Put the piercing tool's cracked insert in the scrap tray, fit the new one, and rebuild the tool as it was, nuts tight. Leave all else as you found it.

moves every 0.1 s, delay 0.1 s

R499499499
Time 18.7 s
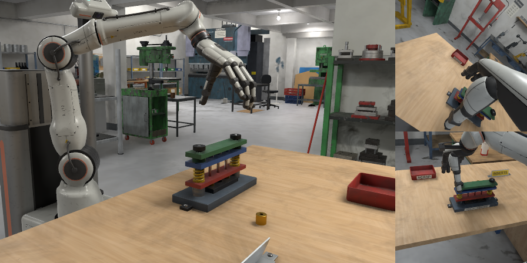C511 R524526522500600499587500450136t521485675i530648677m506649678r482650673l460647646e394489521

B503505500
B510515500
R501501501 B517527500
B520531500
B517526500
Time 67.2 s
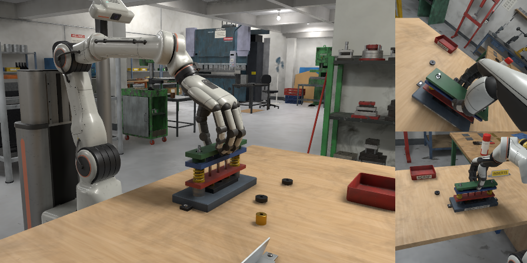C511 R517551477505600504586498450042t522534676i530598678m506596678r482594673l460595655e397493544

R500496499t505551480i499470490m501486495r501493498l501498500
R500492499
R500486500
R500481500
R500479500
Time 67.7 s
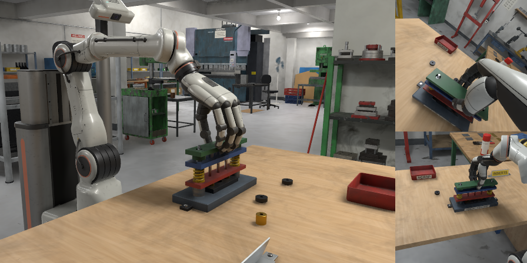C511 R517548477504600505586499450041t522535677i529598678m506596678r482594673l461593655e397493544

R500477500
R499483499
hold
R499497500
hold
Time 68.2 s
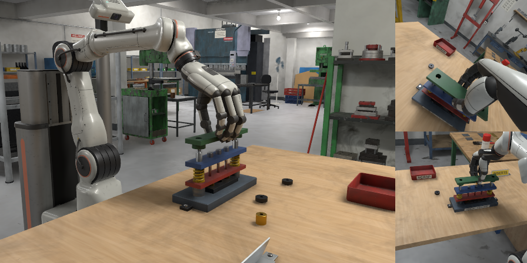C511 R517542477505600505586498450041t523535677i529598678m506596678r482594673l461593655e398493544

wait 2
R499493500
R499489500
R500480501
R503474505t503551480
R512478517
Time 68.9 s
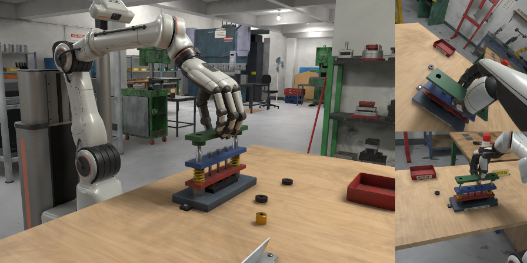C511 R517539477505600505586498450041t522535677i529598678m506596678r482594673l461593655e398492544

R520488529
R525496535
R525497535
R525498535501499499500
R525498535
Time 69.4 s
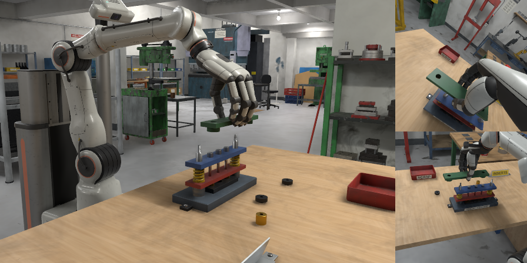C511 R528534491504600504586498449041t522535677i529598678m506596678r482594673l461593655e398491537

R525498535
R524498534
R524498535
R524498534
R525497534
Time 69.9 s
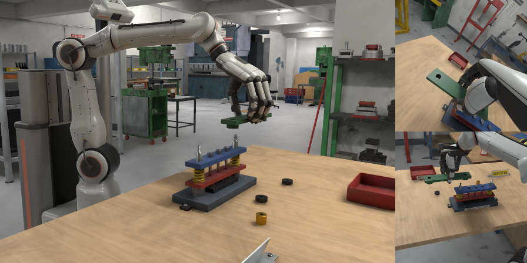C511 R542535511505600504587498450041t522535677i529598678m506596678r482594673l461593655e406490531

R524498534501499500500
R523502534
R523507532
R521515529
R518523524
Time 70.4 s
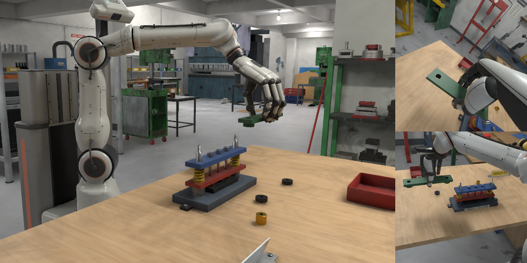C511 R556538530504600504587498451041t522535677i529598678m506596678r482594673l461593655e419489529

R513531518
R508535511
R503538505500500499500
R500539501
R499538499
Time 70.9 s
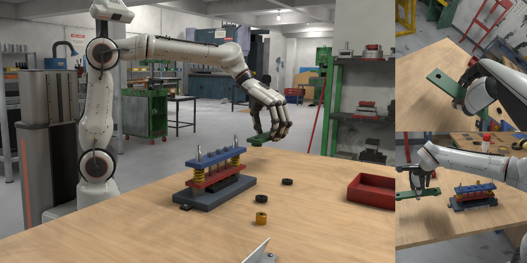C511 R563557539504600504587498451041t522535677i529598678m506596678r482594673l461593655e426489531

R498535498
R498527499
R498517499
R499509499
R498505499
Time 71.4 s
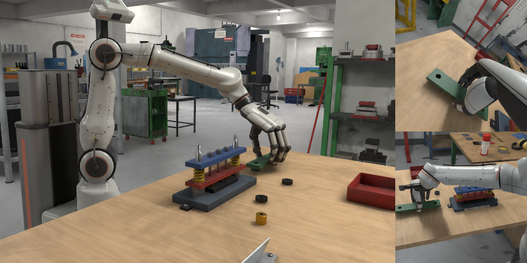C511 R563576540505600505587498451041t522535677i529598678m506596678r482594673l461593655e429489531

R498501499t502551480
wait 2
R499500500t500527493i500485497m500493498r500496499
Rt501500500i500499500m500499500r500499500
Rt500499500i500501500m500501500r500501500l500501500
Rt500499500i500502500m500502500r500502500l500502500
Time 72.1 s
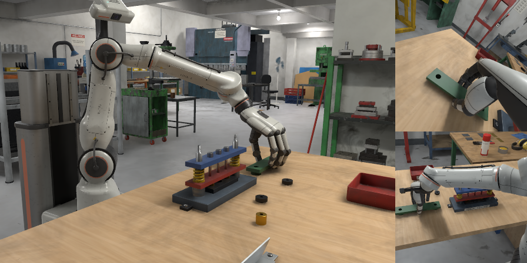C511 R563578539505600505587498451043t522534677i530599679m506597678r482594673l461593655e429489531

Rt500499500i500502500m500502500r500503500l500503500
R498500499t500498500i500502500m500503500r500503500l500504500
Rt500492499i500508499m500508499r500509500l500513500
Rt500491499i500510499m500510499r500512500l500516500
Rt500494500i500507500m500507500l500512500
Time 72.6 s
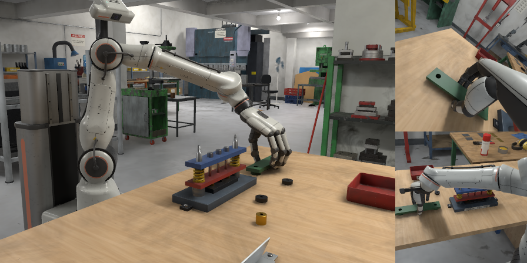C511 R563578540505600505587498451056t522527677i529605678m506603678r482602673l461603655e429489531

Rt500499500i500501500
R499493499
R499483499
R496470496
R490461489
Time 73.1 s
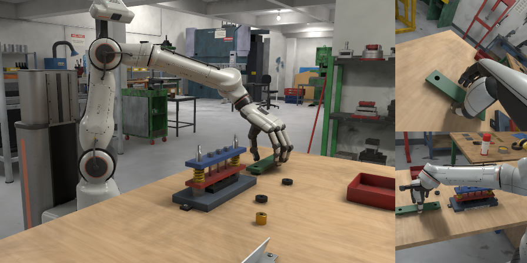C511 R563574539505600504587498451063t522524676i529609678m506608678r482609673l461611655e428489531

R483460479
R477470469
R472479463
R470484461
R470486460
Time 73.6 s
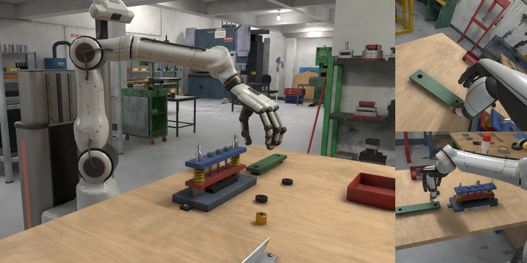C511 R550557523506600505587498451063t522524676i529609678m506608678r482609673l461611655e412489529

R470487459
R470486459500501500500
R469486459
R470486460
R470487460
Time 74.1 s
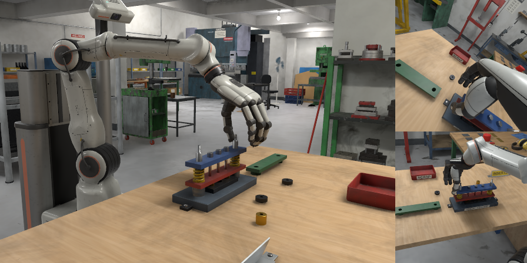C511 R536550503506600506587497451063t522524676i529609678m506608678r482609673l461611655e400491533

R470487459
R470487459
R472495462
R476509466499501501500
R483521476
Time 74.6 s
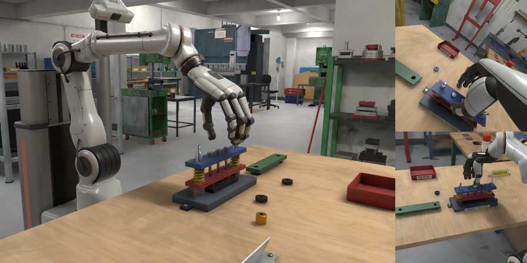C511 R519547480506600506587498450063t522524676i529609678m506608678r482609673l461611655e397493544

R492525489
R498523497
R500517500
R500510500
hold
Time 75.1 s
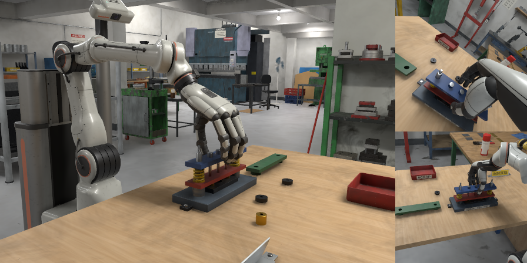C511 R517557477505600505586498450063t522524676i529609678m506608678r482609673l461611655e397493545

R500500500
hold
hold
Rt499506500i500495500m500494500r500494500l500496500
Rt499512500i500489500m500489500r500488500l500490500
Rt500512500i500488500m500488500r500487500l500489500
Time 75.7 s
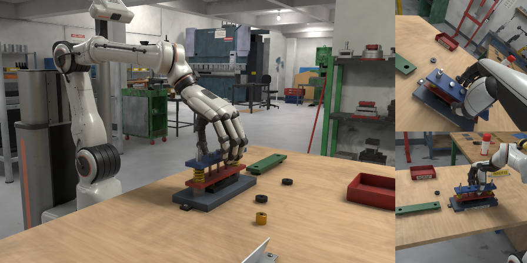C511 R517557477505600505586498450061t522525676i529608678m506607678r482608673l461611655e397493545

Rt500510500i500488500m500488500r500487500l500489500
Rt500497500i500501500m500488500r500487500l500488500
Rt501508498i500495499m500498499r500498500l500496500
Rt503530492i500486496m500495497r500501499
Rt505549483i499476493m500492495
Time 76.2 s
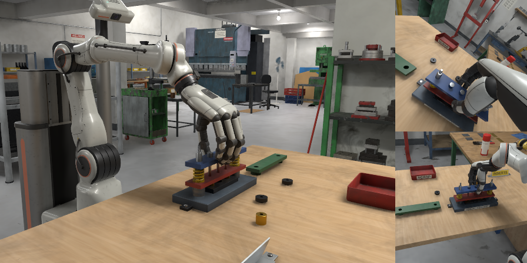C511 R517557477505600505586498450045t521530677i530598678m506594679r482592674l461593655e397493545

R499497500t505551481i499474492m501488495r501499499
R501492500t505551481i499471491m501485495r501492498l500499500
R501486499t505549481m501484494l500498500
R501480499
R500481500t505550480
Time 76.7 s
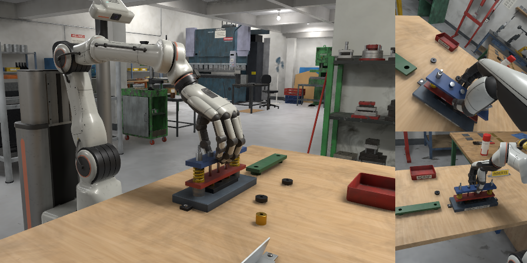C511 R517556477505600505586498450041t522534676i530598678m506596678r482594673l461595655e397493544

R500488500
hold
hold
R499492500
R499487500500500500500
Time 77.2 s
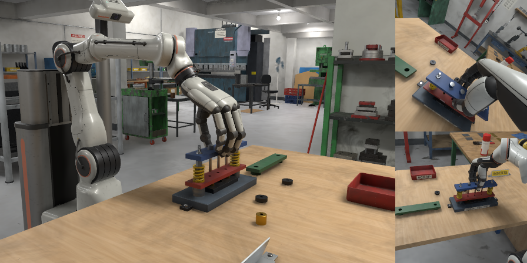C511 R517552477505600505586498450041t522534676i530598678m506596678r482594673l461594655e397493544

R499478500
R500467500
R508463500
R517469501
R528491501
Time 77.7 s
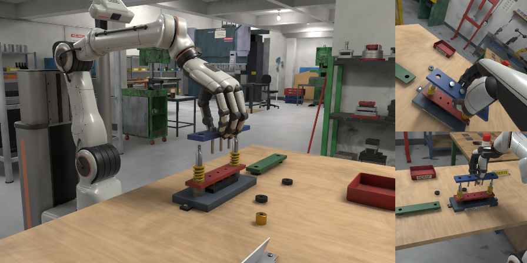C511 R519539477505600505586498450041t523535676i530598678m506596678r482593673l461594655e398492543

R535510501t503550481r501493498
R539522502
R538521502500501500500
R538521502500501499500
R537521502
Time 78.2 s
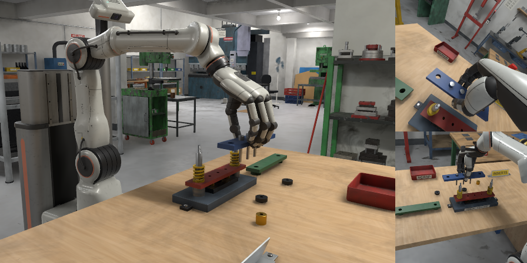C511 R539547478503600506586500449041t523535676i530598678m506596678r483593673l461594655e411489533

R536522501
R534522501
R523522501
R512519501
R503510500
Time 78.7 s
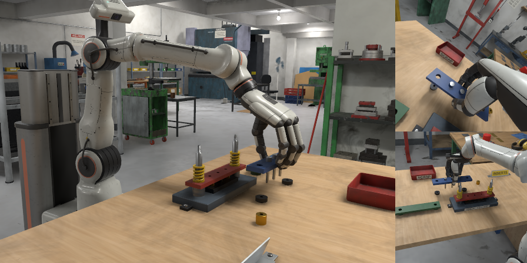C511 R557563479504600506586500449041t523535676i530598678m506596678r483593673l461594655e427489526

R499501499t502550480
hold
hold
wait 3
R498495500
hold
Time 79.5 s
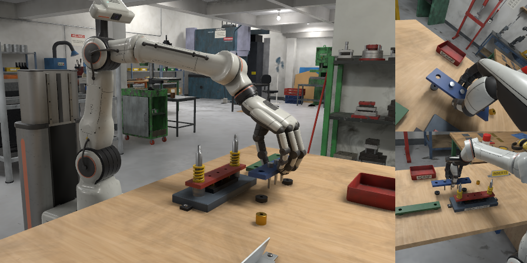C511 R557564479505600505586499449041t522534676i530598678m506596678r483593673l461594655e426489526

hold
hold
R498503499
R498511499
R498516500501500500500
R498515500
